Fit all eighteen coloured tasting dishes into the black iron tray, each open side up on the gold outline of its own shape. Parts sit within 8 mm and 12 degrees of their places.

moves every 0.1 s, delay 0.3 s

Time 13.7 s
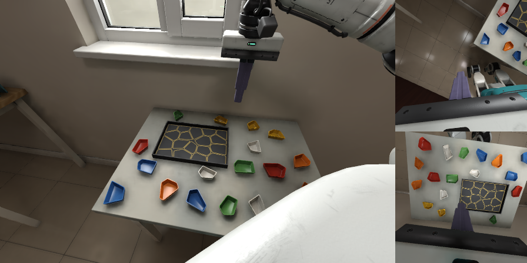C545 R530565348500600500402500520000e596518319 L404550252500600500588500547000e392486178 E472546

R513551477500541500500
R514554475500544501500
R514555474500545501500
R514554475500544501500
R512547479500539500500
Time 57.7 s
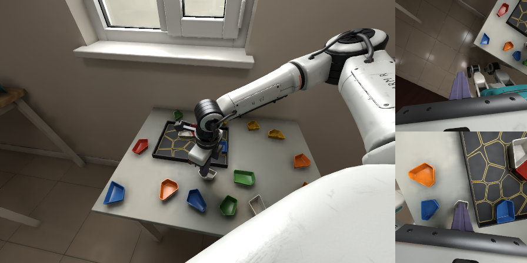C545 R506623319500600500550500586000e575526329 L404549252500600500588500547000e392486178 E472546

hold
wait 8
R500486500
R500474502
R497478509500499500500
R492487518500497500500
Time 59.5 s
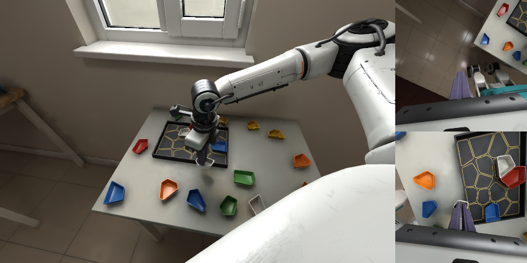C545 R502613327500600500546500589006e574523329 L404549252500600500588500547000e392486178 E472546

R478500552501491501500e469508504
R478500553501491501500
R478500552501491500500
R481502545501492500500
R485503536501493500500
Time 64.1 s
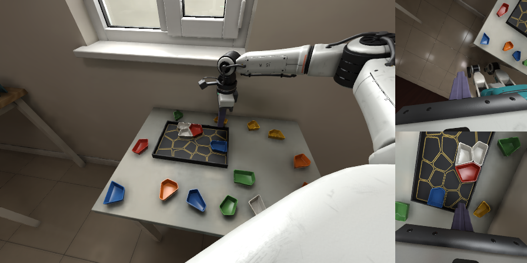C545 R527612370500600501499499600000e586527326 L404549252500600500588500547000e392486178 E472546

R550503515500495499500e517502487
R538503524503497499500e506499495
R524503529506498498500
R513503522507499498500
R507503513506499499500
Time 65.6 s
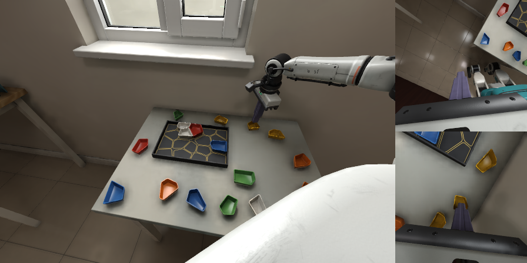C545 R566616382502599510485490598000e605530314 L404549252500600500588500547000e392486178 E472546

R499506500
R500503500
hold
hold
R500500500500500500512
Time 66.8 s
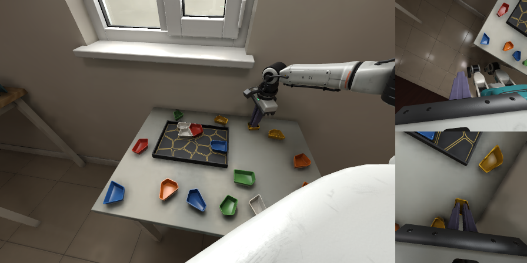C545 R565622381501600509485491599010e603532315 L404549252500600500588500547000e392486178 E472546

R500486500
R499474499501502500500
R492478494501507500500
R483488488499514500500
R472493483499524500500
R463495479499533500500
R457496480500539500500e479492515
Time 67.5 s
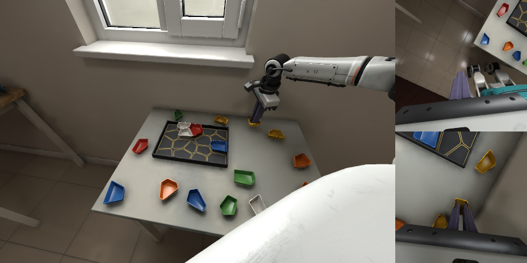C545 R564615380502600510490490599010e605530314 L404549252500600500588500547000e392486178 E472546

R454497482500542500500e473492518
R453498482500544500500e470494518
R454499482500544501500e466494518
R454499483500544501500
R454499483500544501500
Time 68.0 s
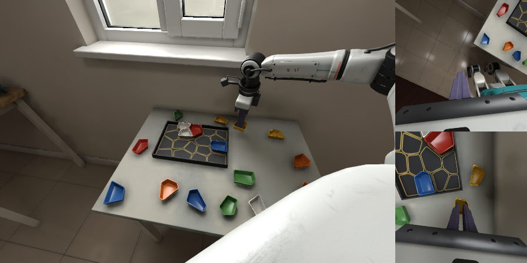C545 R543612370507600506551491586010e596528320 L404549252500600500588500547000e392486178 E472546

R453500482500543500500
R453500483500543500500
R454501483500543501500
R455501483500543501500e465498506
R461501485500537501500
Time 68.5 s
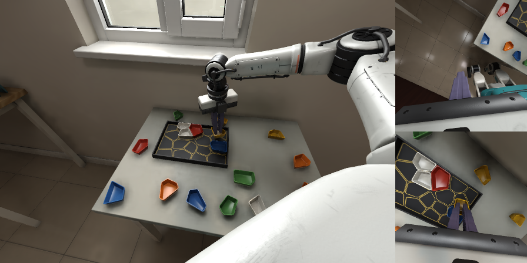C545 R517612360509600499598491520010e577525329 L404549252500600500588500547000e392486178 E472546

R468502488500530500500
R479502492500520500500
R488502496500512501500
R495501498
R498500500500501500500
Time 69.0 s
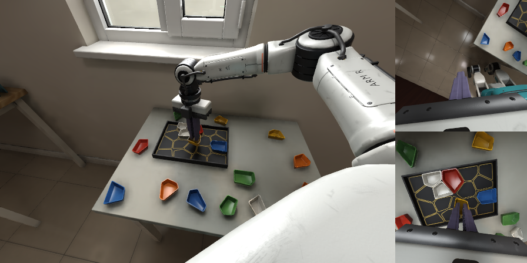C545 R495613351506600493586491450010e559525332 L404550252500600500588500547000e392486178 E472546

hold
hold
R502503500500498500500
R503506501500496500500
R503509501500496500500
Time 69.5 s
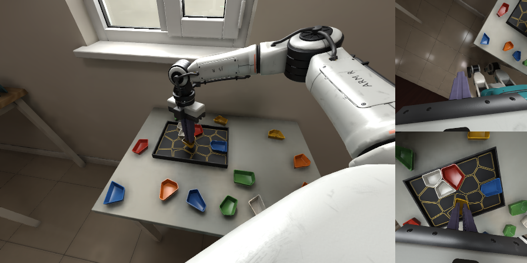C545 R491613350505600493580491441010e556526332 L404550252500600500588500547000e392486178 E472546

R502512501500497500500
R501514500
R500513500
R500510500
R500507500
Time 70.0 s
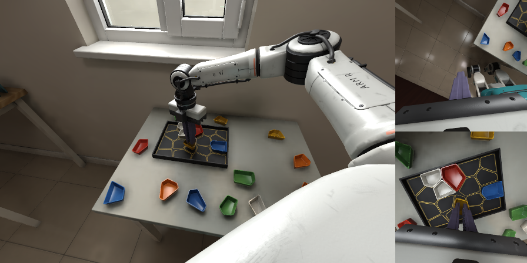C545 R492617350506600493583491445010e556528332 L404550252500600500588500547000e392486178 E472546

hold
hold
hold
R500502500500500500495
R500502500500500500495
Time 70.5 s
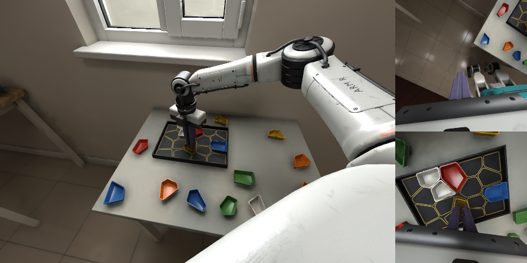C545 R492621350506600493583491445010e556530332 L404550252500600500588500547000e392486178 E472546

R500502500500500500495
hold
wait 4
R500489500504500503500
R502480500507501506500
R511481502505504505500
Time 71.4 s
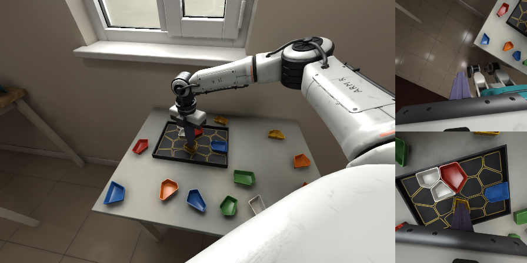C545 R492622350506600493583491445000e556530332 L404550252500600500588500547000e392486178 E472546

R522488504502508501500
R536493507500513500500
R547495508500517500500
R556496509500521500500e545495486
R559497510499522500500e545499483
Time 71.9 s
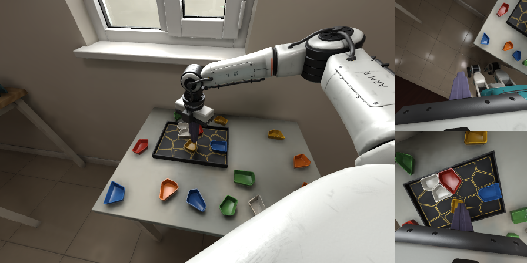C545 R497615351500600500580500440000e567526331 L404550252500600500588500547000e392486178 E472546

R560498511499522500500e545505480
R561500511500523499500e543506477
R561501510500523499500e538506476
R560501511500522499500
R561502511499522499500
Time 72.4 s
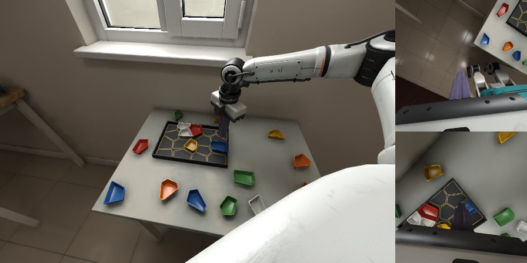C545 R528613357499600500551501414000e592525322 L404550252500600500588500547000e392486178 E472546

R561502511500522499500
R561502511500522499500
R559503510500522499500
R551504509500519500500
R541504507500515500500
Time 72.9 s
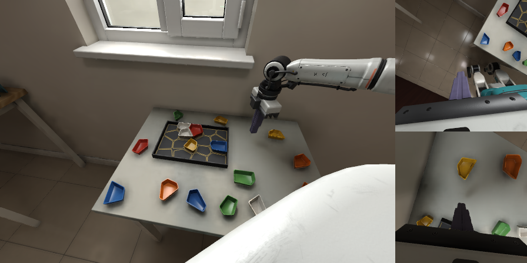C545 R562613363500600500509500400000e611530308 L404549252500600500588500547000e392486178 E472546

R527503505500510499500
R515503503500506499500
R507502501
R503501500500501499500
hold
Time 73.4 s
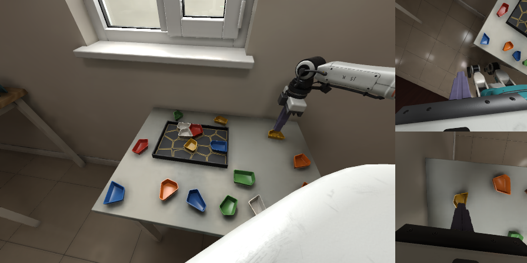C545 R587615368499600500477500403000e618534301 L404549252500600500588500547000e392486178 E472546

hold
R499507500
R499514500
R500516501
R500515501501500500500
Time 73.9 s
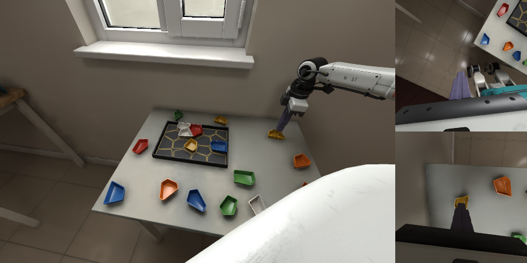C545 R589616368500600500474500403000e618534300 L404549252500600500588500547000e392486178 E472546

R499511500
R500507500
R500504500
hold
R500500500
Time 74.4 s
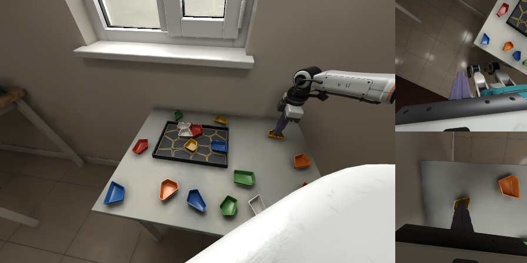C545 R588623368500600500474500403000e617534302 L404549252500600500588500547000e392486178 E472546

hold
R500500500500500500512
hold
hold
hold
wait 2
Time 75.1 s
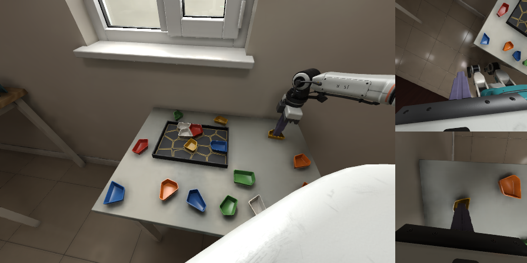C545 R588624368500600500474501403008e617534302 L404549252500600500588500547000e392486178 E472546

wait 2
R500486500
R499474500500499500500
R493478498500492501500
R485489495499483500500
R476494492500473500500
R468495489500464500500
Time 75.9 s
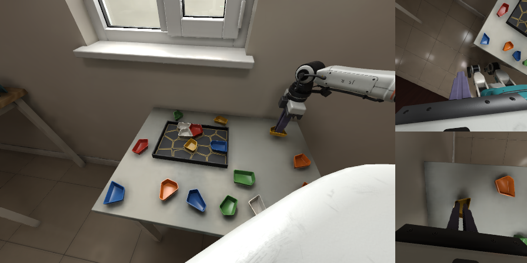C545 R588617368500600501477501403010e618534301 L404549252500600500588500547000e392486178 E472546

R463496487500459500500e494493508 Le500500499
R460497486500456500500
R459497486500454500500
R459498486499454500500
R459498488499454500500
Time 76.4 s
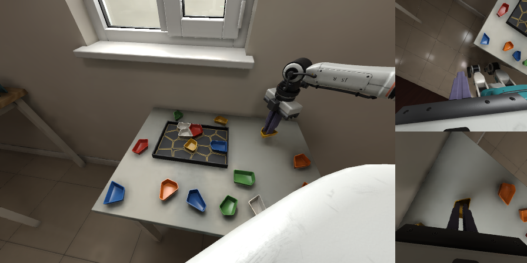C545 R572614362500600501539501408010e617533302 L404549252500600500588500547000e392486178 E472546

R460499491500454501500
R462499499500454501500
R463500507500454500500e472490523
R463500513499454500500
R464500517500454501500
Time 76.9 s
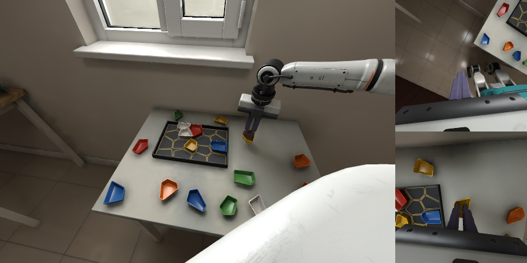C545 R549613356500600500596500473010e609529311 L404549252500600500588500547000e392486178 E472546

R465501518500454501500
R465500518500454500500
R465501518500454500500e464499516
R466501518500455501500e464500514
R471501516501461501500
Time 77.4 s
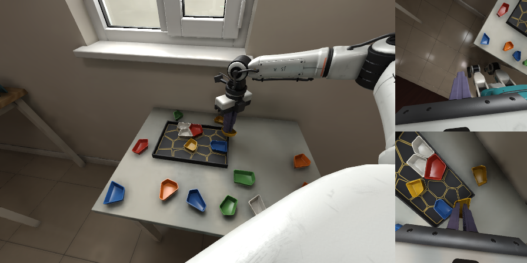C545 R529613364500600499582500557010e591526323 L404549252500600500588500547000e392486178 E472546

R476502513501468501500
R484501509501478500500
R491501505501488500500
R496500502500495500500
hold
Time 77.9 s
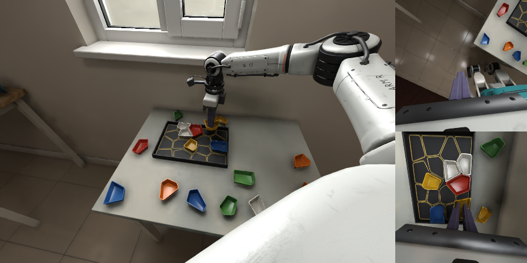C545 R513614372500600499523501597010e573528330 L404550252500600500588500547000e392486178 E472546

hold
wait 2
R501507500500499500500
R502514500500498500500
R502517500
R500515500501499501500
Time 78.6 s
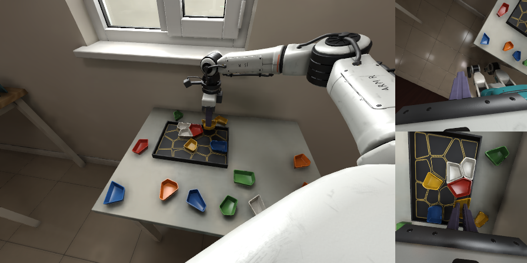C545 R511614373500600499516501599010e570528331 L404550252500600500588500547000e392486178 E472546

R500512499
R500508500500500500500
R500504500
hold
hold
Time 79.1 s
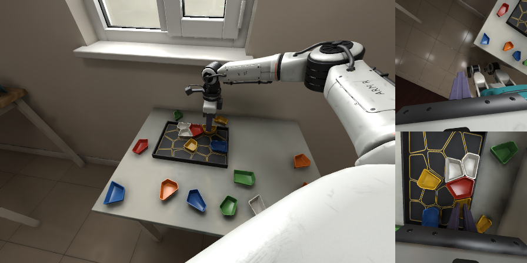C545 R512622373500600500513500599010e570532331 L404550252500600500588500547000e392486178 E472546

R500502500500500500495
R500502500500500500495
R500502500500500500495
hold
hold
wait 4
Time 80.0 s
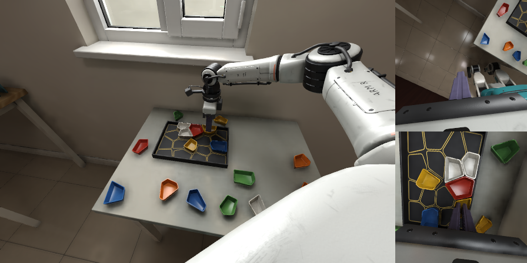C545 R512623372500600499513501599001e569532331 L404550252500600500588500547000e392486178 E472546

hold
R500487499
R502476499500501500500
R509478496500508500500
R518487496500515500500
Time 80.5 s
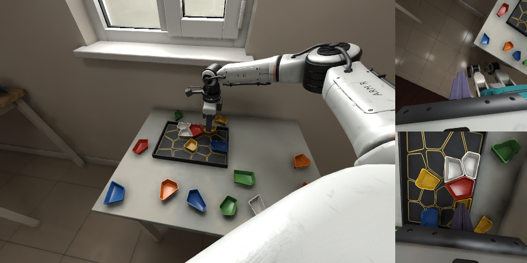C545 R512623373500600500513500599000e569532331 L404550252500600500588500547000e392486178 E472546

R526493513500518500500
R528497531501518500500
R522501540506512499500e496499501
R515503539512506498500
R508503529512503498500
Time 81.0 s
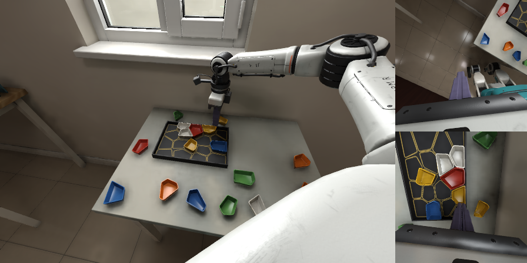C545 R521614376500600500535500594000e576528329 L404549252500600500588500547000e392486178 E472546

R504504516508502499500
R502503508
R501501503502500500500
R500500501
hold
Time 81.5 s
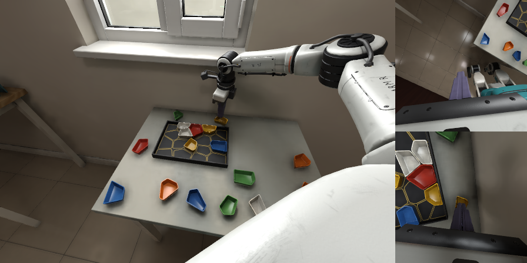C545 R527615391502599515545485588000e576528329 L404549252500600500588500547000e392486178 E472546

hold
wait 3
R499506500499499500500
R499512499
R500514499499500500500
R501513500499500500500
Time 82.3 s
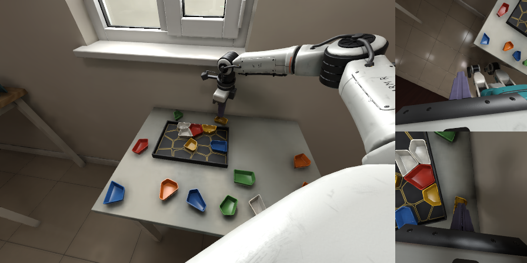C545 R527616392502599517545484588000e576528329 L404549252500600500588500547000e392486178 E472546

R500510501
R500507500
hold
R500501500
hold
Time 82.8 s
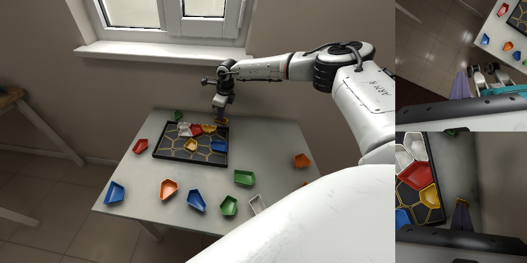C545 R527622392502599515544486589000e574532330 L404549252500600500588500547000e392486178 E472546

hold
R500500500500500500509
hold
hold
hold
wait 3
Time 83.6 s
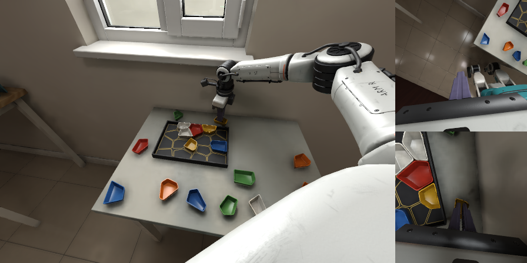C545 R527623392502599515544486589006e574532330 L404549252500600500588500547000e392486178 E472546

hold
R500486500
R499474499501500500500
R496477491501499500500
R492487482499497500500
R486492472498496500500
R481494463499494500500
R478496456500493499500
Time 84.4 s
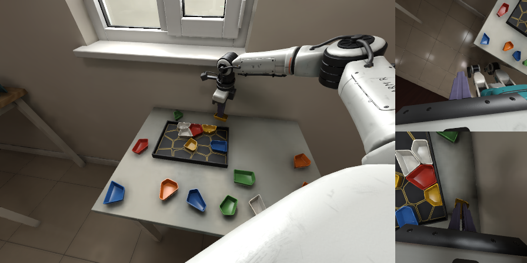C545 R526615390502599516543485589006e577528329 L404549252500600500588500547000e392486178 E472546

R476498453499493500500e500490499
R475499452499492500500e497491500
R474499452499492500500
R475500452499492500500
R475501453500493500500
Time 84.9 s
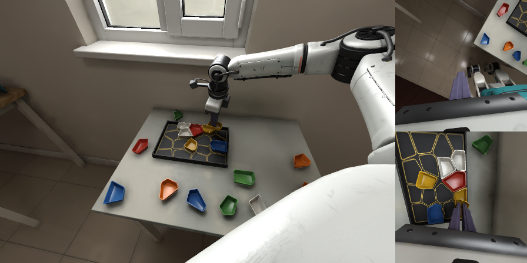C545 R515612369501599515533486593006e580524328 L404549252500600500588500547000e392486178 E472546

R479502459500494500500
R483502467499495500500
R488502478499496501500
R493503487
R497502494499499500500
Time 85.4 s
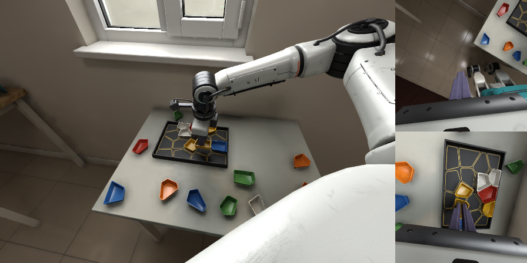C545 R502613344499599516519485597006e574523329 L404550252500600500588500547000e392486178 E472546

hold
hold
hold
R501507502500502500500
R502514503500504500500
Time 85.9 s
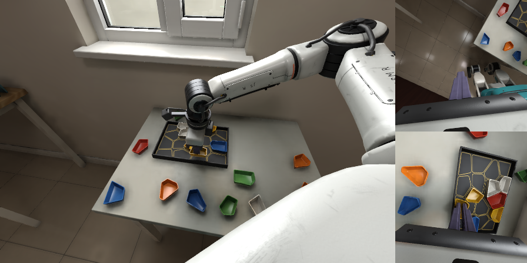C545 R499614337498599515515486598006e571523330 L404550252500600500588500547000e392486178 E472546

R501516501e496503501
R500515501e496502501
R500511501e498504501
R500507500e499505501
R500504499500501500500e499503501
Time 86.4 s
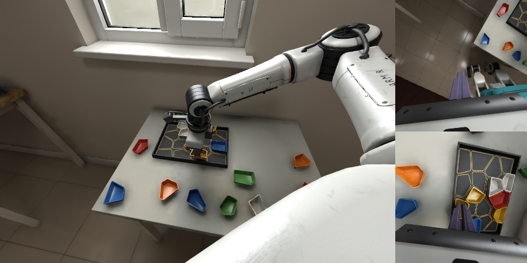C545 R499618337499599514519486597006e570524330 L404549252500600500588500547000e392486177 E472546

hold
hold
hold
R500501500500500500495
hold
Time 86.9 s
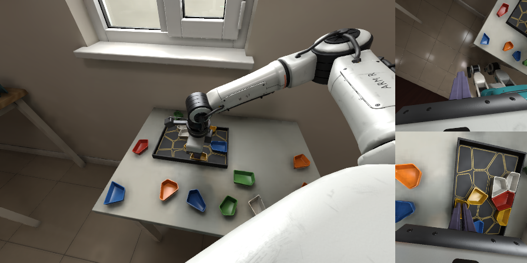C545 R499623337499599515520486597006e569527331 L404550252500600500588500547000e392486178 E472546

hold
hold
hold
hold
R500489501492500499500
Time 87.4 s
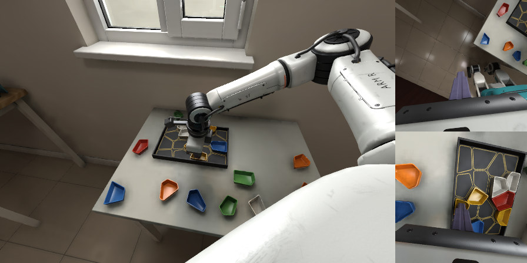C545 R499623337499599514520486597000e569527331 L404550252500600500588500547000e392486178 E472546

R500479499485501499500
R499479490489506500500
R499485478496513500500
R499491464500522500500
R498495454500529500500
R498498446500533500500e487492500
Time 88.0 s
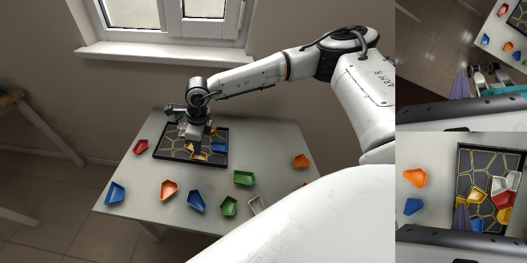C545 R499616335500600500523500597000e570525330 L404550252500600500588500547000e392486177 E472546

R498501443500535500500
R498503449499532500500
R498505459499527500500
R499506473499518500500
R499506485499510500500
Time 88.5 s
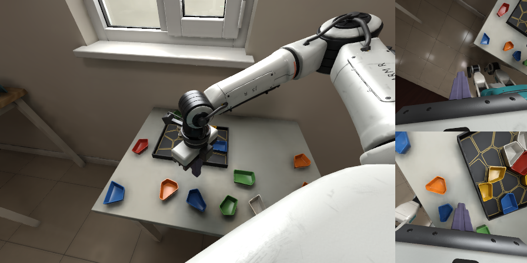C545 R498613310500600501570499571000e566520330 L404549252500600500588500547000e392486178 E472546

R499504493
R500502497500502500500
R500500500500501500500
R500500500
hold
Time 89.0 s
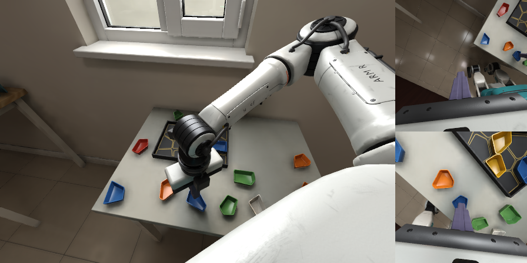C545 R498616296500600500588500547000e559522331 L404549252500600500588500547000e392486178 E472546

hold
R500507501
R500514501
R500515500500501500500
R500514500
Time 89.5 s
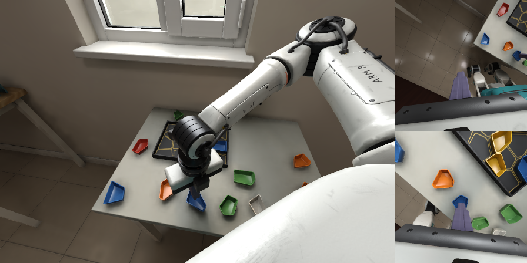C545 R498616296500600500589500546000e559522331 L404549252500600500588500547000e392486178 E472546

R500511500e497502501
R500508500e496501500
hold
hold
hold
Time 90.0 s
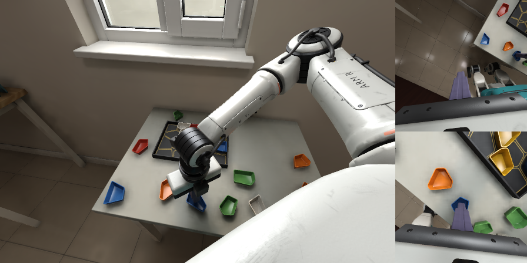C545 R498624296500600500589500546000e557526332 L404550252500600500588500547000e392486178 E472546

R500500500500500500510
hold
hold
hold
hold
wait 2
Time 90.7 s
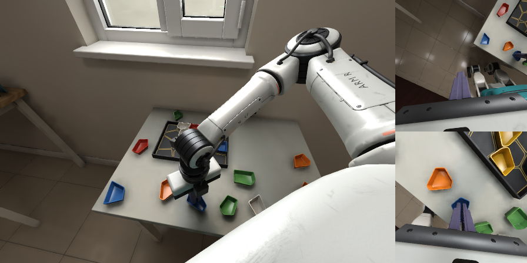C545 R498624296500600500589500546008e556527332 L404550252500600500588500547000e392486178 E472546

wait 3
R500486500
R500474502
R504478510500498500500
R508487520500496500500
R513492534500495500500
R517494545500493500500
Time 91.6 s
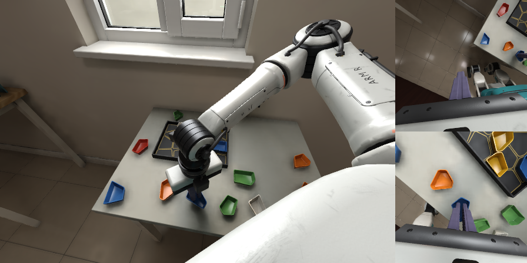C545 R498617297500600500589500546008e558523331 L404550252500600500588500547000e392486178 E472546

R519496553500491500500
R520498557500491500500
R521499558500490499500e523501493
R521499558501490499500e517499494
R521500557501490500500
